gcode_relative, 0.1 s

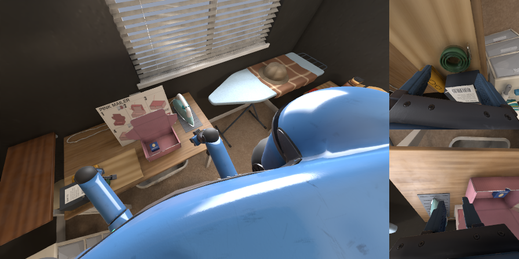R 415 -190 154, 49 12 -87, -23 97 0, 36. L 434 397 96, 19 34 -92, -88 48 0, 94. Base. Camera 91 -30 861, 46 -23 -86, -44 -90 0

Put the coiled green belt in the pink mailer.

T2 G91 G1 X1.3 Y2.8 Z-11.0
